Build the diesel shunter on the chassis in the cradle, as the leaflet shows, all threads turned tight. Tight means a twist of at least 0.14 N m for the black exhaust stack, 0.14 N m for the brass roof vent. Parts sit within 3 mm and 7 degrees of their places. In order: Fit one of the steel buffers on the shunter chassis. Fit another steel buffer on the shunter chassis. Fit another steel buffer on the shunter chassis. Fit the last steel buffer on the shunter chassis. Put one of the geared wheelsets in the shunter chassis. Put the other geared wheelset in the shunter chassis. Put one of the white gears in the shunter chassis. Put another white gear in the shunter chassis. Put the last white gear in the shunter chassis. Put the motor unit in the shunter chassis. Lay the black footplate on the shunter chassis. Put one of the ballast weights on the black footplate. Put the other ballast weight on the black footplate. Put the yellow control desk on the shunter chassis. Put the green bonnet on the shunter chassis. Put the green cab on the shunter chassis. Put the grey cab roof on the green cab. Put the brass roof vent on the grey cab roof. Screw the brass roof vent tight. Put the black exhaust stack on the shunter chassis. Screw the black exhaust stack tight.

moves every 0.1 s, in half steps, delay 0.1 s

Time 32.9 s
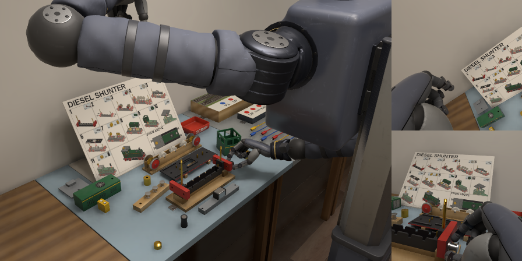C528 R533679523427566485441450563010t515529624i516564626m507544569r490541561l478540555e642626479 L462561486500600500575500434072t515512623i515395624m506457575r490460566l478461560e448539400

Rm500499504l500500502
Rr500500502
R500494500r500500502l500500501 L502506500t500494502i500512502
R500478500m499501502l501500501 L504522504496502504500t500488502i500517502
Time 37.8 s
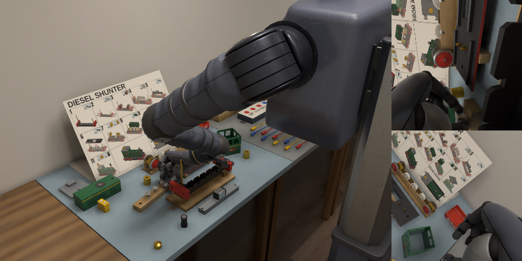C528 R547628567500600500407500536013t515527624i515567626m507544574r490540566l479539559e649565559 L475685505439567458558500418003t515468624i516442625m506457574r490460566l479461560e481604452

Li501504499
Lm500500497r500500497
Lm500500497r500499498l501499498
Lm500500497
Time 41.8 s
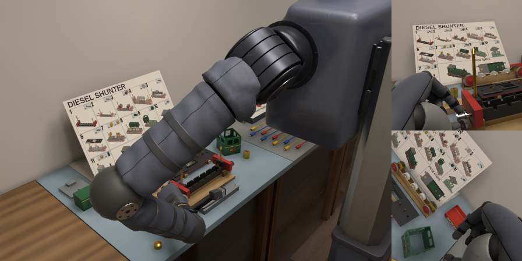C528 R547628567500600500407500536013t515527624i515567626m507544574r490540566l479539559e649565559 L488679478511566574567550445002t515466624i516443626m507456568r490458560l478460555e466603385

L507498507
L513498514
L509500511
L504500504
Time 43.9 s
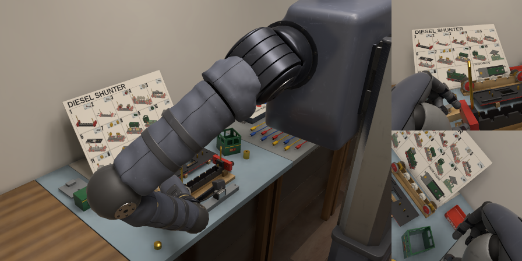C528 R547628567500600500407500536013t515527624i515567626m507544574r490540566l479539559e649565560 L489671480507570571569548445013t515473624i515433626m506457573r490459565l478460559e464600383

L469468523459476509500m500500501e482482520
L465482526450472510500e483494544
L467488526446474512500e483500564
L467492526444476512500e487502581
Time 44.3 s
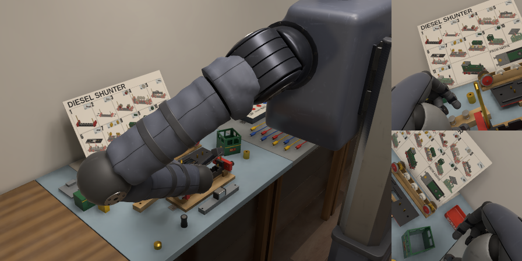C528 R547628567500600500407500536013t515527624i515567626m507544574r490540566l479539559e649565559 L481666484490590543576534445013t515473624i515433626m506457574r490459566l479461559e460598392

L469494527444476512500e491504594
L471498529444478514500
L475502529442480514500
L478506530442480515500
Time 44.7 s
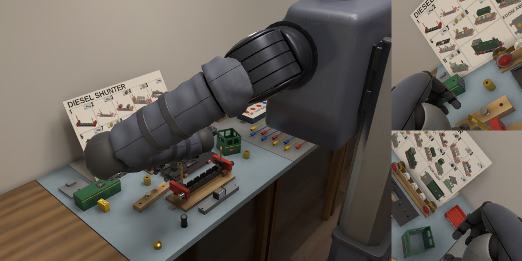C528 R547628567500600500407500536013t515527624i515567626m507544574r490540566l479539559e649565559 L474666489478597499583518447013t515473624i515433626m506457574r490459566l479461559e460599413

L484510532442482515500
L488514533444482516500e541506617
L490516533444484516500
L492522531446486516500
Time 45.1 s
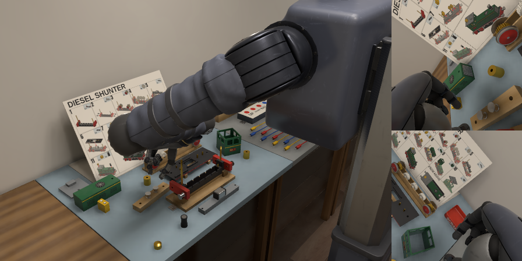C528 R547628567500600500407500536013t515527624i515567626m507544574r490540566l479539559e649565559 L470668494470584455588506453013t515473624i515433626m506457574r490459566l479461559e468601438

L497532528450488512500
L498536518465492508500
L497536508485498504500
L496530500498500502500
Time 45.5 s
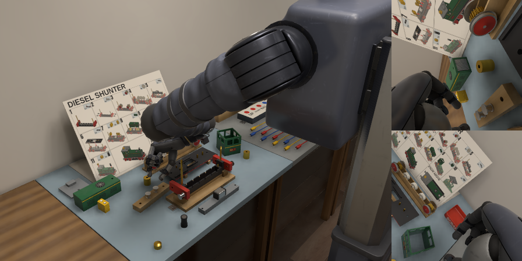C528 R547628567500600500407500536013t515527624i515567626m507544574r490540566l479539559e649565559 L470675498469567432591499458013t515473624i515433626m506457574r490459566l479461559e482604453

hold
hold
hold
hold
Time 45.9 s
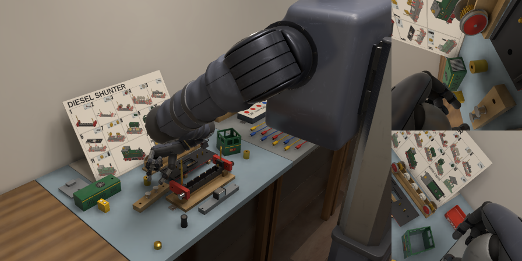C528 R547628567500600500407500536013t515527624i515567626m507544574r490540566l479539559e649565559 L470677497469567433591500458013t515473624i515433626m506457574r490459566l479461559e483605453

L500516502
L500534502
L502540500
L502536500
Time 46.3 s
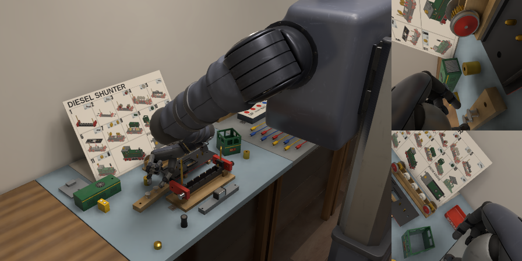C528 R547628567500600500407500536013t515527624i515567626m507544574r490540566l479539559e649565559 L470683498469567432591500458013t515473624i515433626m506457574r490459566l479461559e487607454

L500520500
L500506500
hold
Lt500497500i500505500
Lt500496500
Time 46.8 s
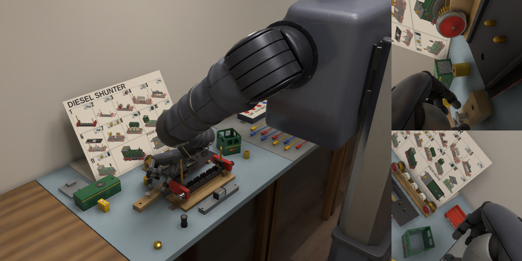C528 R547628567500600500407500536013t515527624i515567626m507544574r490540566l479539559e649565559 L470685498469567433591500458013t515473624i515433626m506457574r490459566l479461559e488608454

Lt500496500i500506500
Lt500496500i501506500
Lt500497500i501506500
Lt500497500i501506500
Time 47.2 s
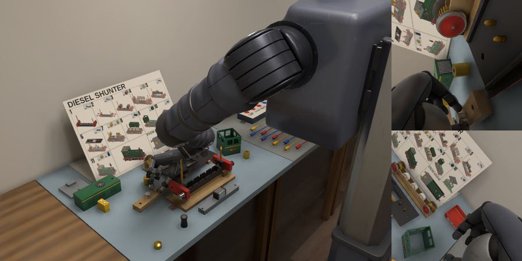C528 R547628567500600500407500536013t515527624i515567626m507544574r490540566l479539559e649565559 L470685498469567433591500458005t515468624i516440626m506457574r490459566l479461559e488608454

Lt500496500i500505500
Lt500497499i500504498
Lt501496499i501505498m500500497r500500498l500500498
Lr500500497
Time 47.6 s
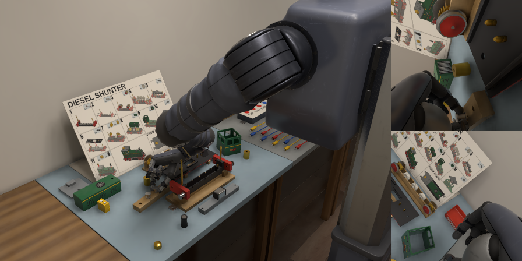C528 R547628567500600500407500536013t515527624i515567626m507544574r490540566l479539559e649565559 L470685498469567433591500458002t515467624i516443626m506457574r490459566l479461559e488608454

Lt500493499i501507499m500500497l501500497
Lt500494499i501506499m500500497r500500497
Lm500500497l500499498
hold
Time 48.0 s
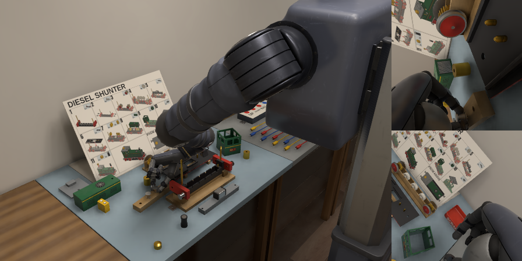C528 R547628567500600500407500536013t515527624i515567626m507544574r490540566l479539559e649565559 L470685498469567433591500458002t515467625i516444626m506456570r490459562l479461556e488608454

hold
L500490498
L500482498
L500478500
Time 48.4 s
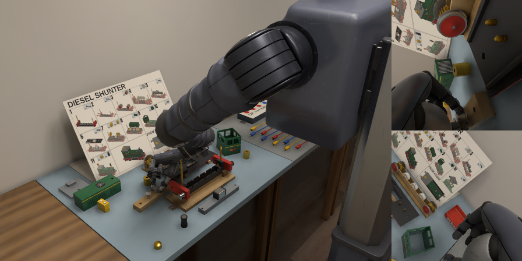C528 R547628567500600500407500536013t515527624i515567626m507544574r490540566l479539559e649565559 L470684497469567433591500458002t515467625i516444626m506456569r490459561l478460555e487608454

L500478500
L500474498506502497500
L501472494513504489500
L500480486525504477500
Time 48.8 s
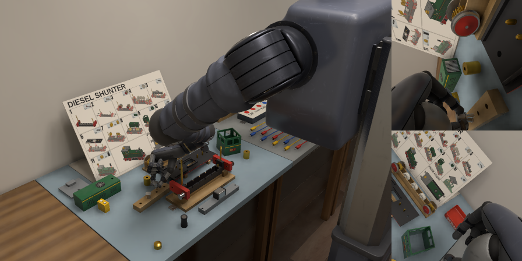C528 R547628567500600500407500536013t515527624i515567626m507544574r490540566l479539559e649565559 L470679497470570436590499457002t515467625i516444626m506457569r490459561l478460555e480606450

L499490478538504468500
L499490474545504463500t501494498i501507497m500500499r500499499
L499486472545504459500t501493498i501508497l500500499
L501486474545502455500t501492498i501508497m500499498r500499498l500500498e447480379
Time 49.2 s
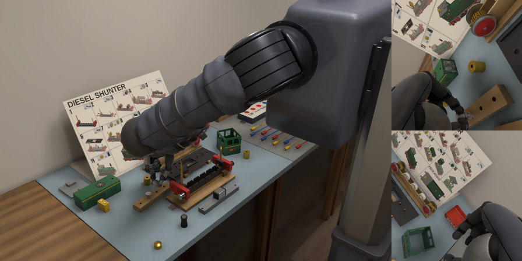C528 R547628567500600500407500536013t515527624i515567626m507544574r490540566l479539559e649565559 L470676494488591460587491452002t515467625i517444626m506456568r490459561l478460555e466604427

L501490474545500455500t501491497i501509497m500499498r500499498l500499498e459476381
L501492474545500455500t501490497m500500497r500499497l501499498
L503496474544498453500m500500497
L507500475542496450500i501510497r499499498l500499498
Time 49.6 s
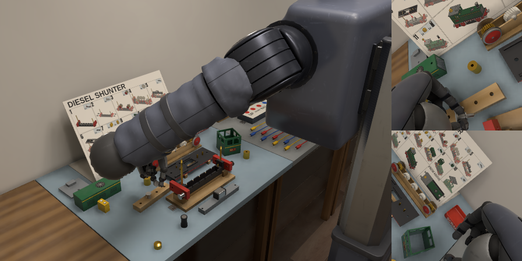C528 R547628567500600500407500536013t515527624i515567626m507544574r490540566l479539559e649564559 L472674489520598493582479447001t515466624i516444626m506456565r490458558l479459553e460599401

L513504477542496452500m500499498
L514506480539494454500
L514512483533494457500e503486452
L509524489521496472500
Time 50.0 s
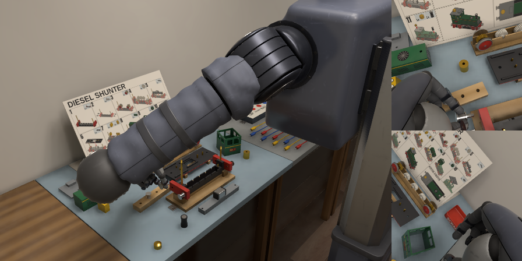C528 R547628567500600500407500536013t515527624i515567626m507544574r490540566l479539559e649565559 L476674486552583522575469442002t515466624i516444626m506455563r490457556l478458551e461596385

L504532496510498487500t501492498i501508497
L502524498t501495499i501506498m500501501l501501501
Li501505498m500501503r500501502l501501502
Lm500501503r500501503
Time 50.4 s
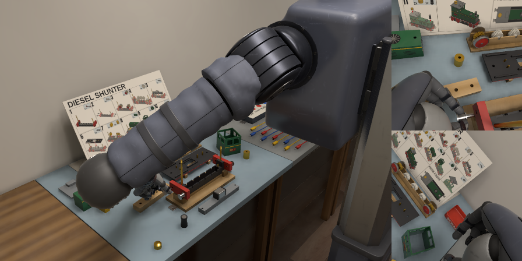C528 R547628567500600500407500536013t515527624i515567626m507544574r490540566l479539559e649565559 L477679485559575529572466440002t515467624i516444626m506455564r490457557l478459552e462597385

Lm500500503l501501502
hold
L502500502
L503500506
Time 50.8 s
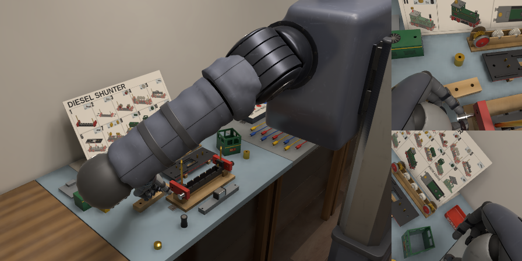C528 R547628567500600500407500536013t515527624i515567626m507544574r490540566l479539559e649565559 L477679485559576529573466440002t515467624i516444626m506456567r490458559l479460554e462597385

L503500506
L504500504
L506500505
L506498505
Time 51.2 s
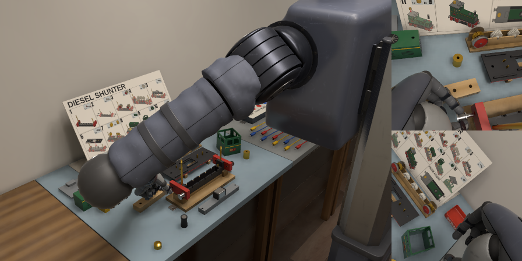C528 R547628567500600500407500536013t515527624i515567626m507544574r490540566l479539559e649565560 L478679486559576529573466440002t515467624i516444626m506456567r490458560l479460554e462598386

L504498504
L504500502
L504500502t502493498i501507498
Li501508498
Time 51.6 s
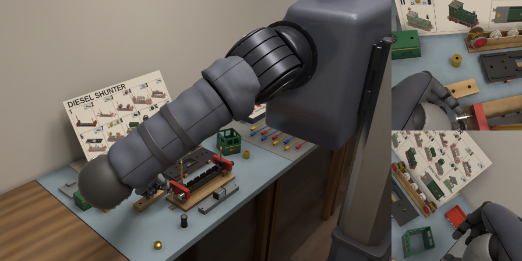C528 R546628567500600500407500536013t515527624i515567626m507544574r490540566l479539559e649565560 L478679486559576529573466440002t514466624i516444626m506456567r490458560l479460554e462598386

Lt503491497i501509497m500500498r500500499l500499499
L500500498i502510497m500500497r500500498
L498500496r500499497l500499498
L498498498t502492498i501508497m500500498
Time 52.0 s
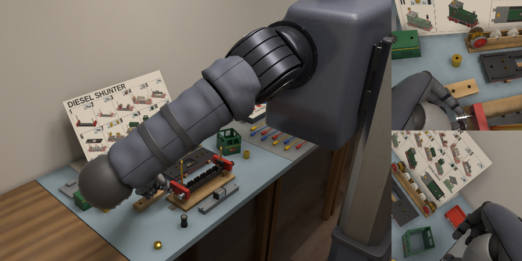C528 R547628567500600500407500536013t515527624i515567626m507544574r490540566l479539559e649565560 L478679486559576529573466440001t515466624i516444626m506455565r490458558l478459553e462598386

L498496498t501495499i500506498m500500499r500500499
L500498500i501505498m500500502r500501502l501501501
Li501505499l501501502
L504500502m500501503r500501502
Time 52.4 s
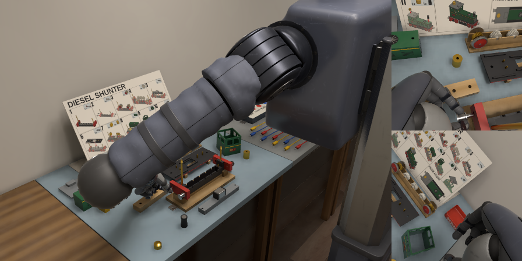C528 R547628567500600500407500536013t515527624i515567626m507544574r490540566l479539559e649565559 L478678486559576529573466440002t516467624i516444626m506455565r490458558l479459552e462598386

L506500505
hold
hold
Lt502494498i501508497
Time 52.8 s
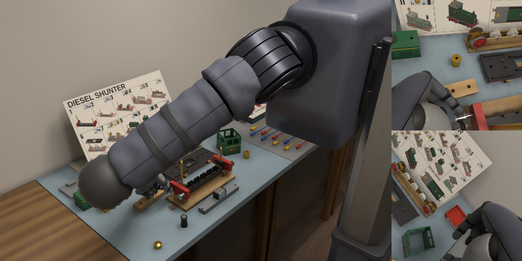C528 R547628567500600500407500536013t515527624i515567626m507544574r490540566l479539559e649565559 L478679486559576528573466440001t515466624i516443626m506456567r490459559l479460554e462598386

Lt502493498i501509497m500500499
L502498502t502492498i502510497m500499498r500499499l500500499
L500498500t502491498i502510497r500499498l500499499
L496500496m500499497l500499498
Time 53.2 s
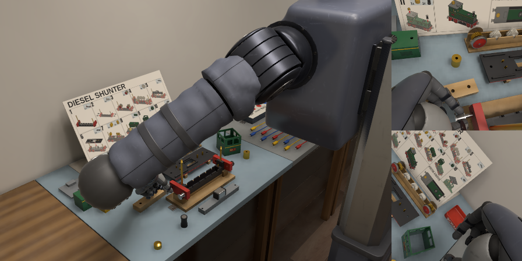C528 R547628567500600500407500536013t515527624i515567626m507544574r490540566l479539559e649565559 L478678486559576528573466440001t515466624i516444626m506456566r490458559l479460553e462598386

L498504496i501510496r500499498
L498506498t501494498i501507497
L500504500t500496499i500505498m500501501r500500501l500500501
L502502502t500495499m500501503r500501502l501501502
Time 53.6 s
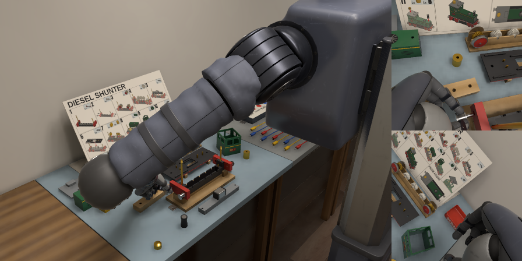C528 R547628567500600500407500536013t515527624i515567626m507544574r490540566l479539559e649565559 L478679486559576528573466440002t516466624i516444626m506455564r490457557l478459552e462598386

L504500504
L504500504m500500502r500501502l501501502
hold
L504500502
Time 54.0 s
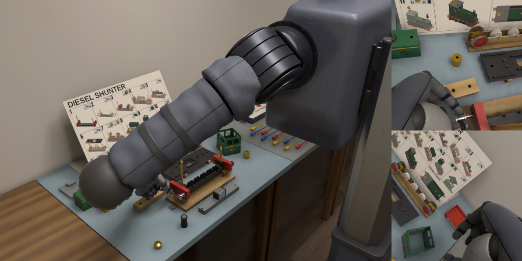C528 R547628567500600500407500536013t515527624i515567626m507544574r490540566l479539559e649565560 L478680486559576528573466440001t515466625i516444626m506456567r490459560l479460554e463599386

Lt502493498i501507498
Lr500500499l500499499
Lt502491497i501509497m500500499r500499498
L500498500i502510497m500500498l500499498
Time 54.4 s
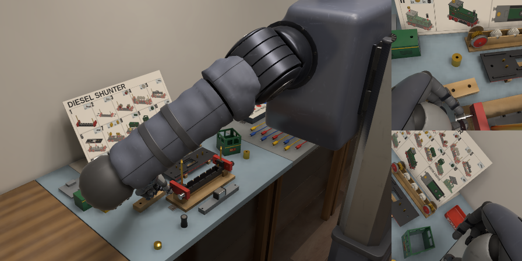C528 R547628567500600500407500536013t515527624i515567626m507544574r490540566l479539559e649565560 L478680486559576528573466440001t515466624i516444626m506456567r490459560l479460554e463599386

L498498496m500500497r500499498l500499498
L498498496t502493498i501509497r499499498
L500498496t501495499i500505498m500500499r500500499
L502496498m500500502r500501501l501501501
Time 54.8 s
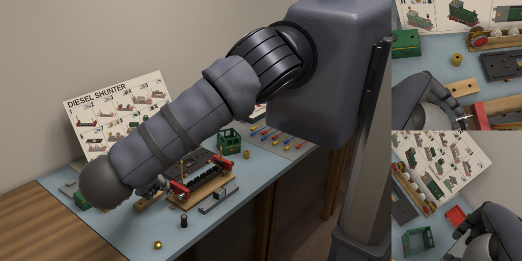C528 R547628567500600500407500536013t515527624i515567626m507544574r490540566l479539559e649565559 L478679486559576528573466440001t516466624i516445626m507456564r490457557l478458552e462598386

L502498500r500501502l501501502
L502500502m500500503r500501502
L504500504
L504500504
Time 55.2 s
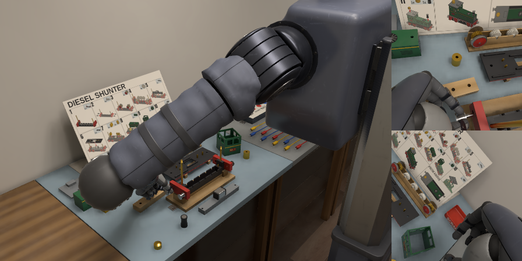C528 R547628567500600500407500536013t515527624i515567626m507544574r490540566l479539559e649565559 L479679486559576528573466440001t515466624i516444626m507456567r490459559l479459554e463598386

hold
hold
L500500500t502493498i501508498m500500499
L496500498t502492498r500499499
